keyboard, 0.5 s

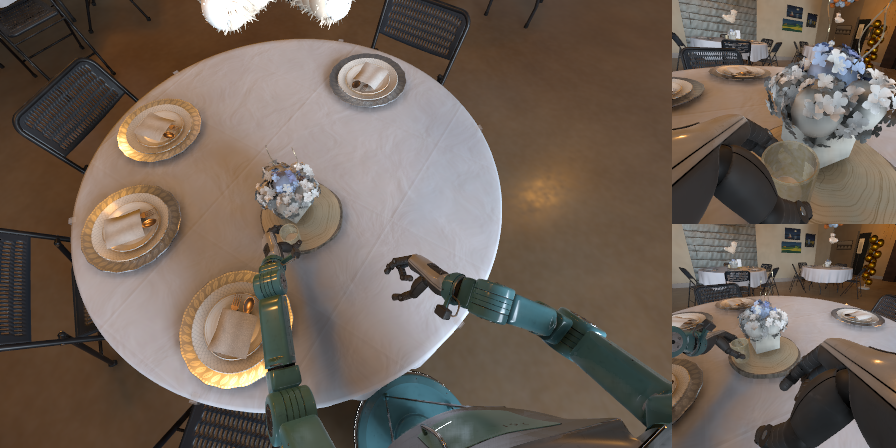R 117 726 194, -62 78 -14, -22 0 98, 30, tips 15 16 125, 15 78 126, 6 43 74. L -158 873 380, 47 69 54, 76 -1 -65, 48, tips 15 -16 124, 21 -79 125, 4 -80 125. Camera 951, -2 90 43, 100 2 0

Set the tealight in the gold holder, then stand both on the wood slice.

L> d1 f9 w7 q1 x15
